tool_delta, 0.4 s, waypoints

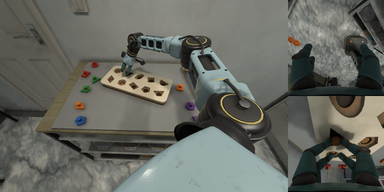R -118 480 599, -37 93 8, -21 0 -98, 21, tips 18 -18 131, 19 19 132, -19 12 129, -19 -12 130. L -532 299 -124, 0 100 0, 73 0 68, 112, tips 19 66 131, 19 -66 131, -19 -66 131, -19 66 131. Base. Head -43 51. Camera 546, 0 78 63, 100 0 0

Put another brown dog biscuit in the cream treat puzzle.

R500500500500500500509t500495500i500504500m500505500r500495500 L500500500500500500500 B500500500
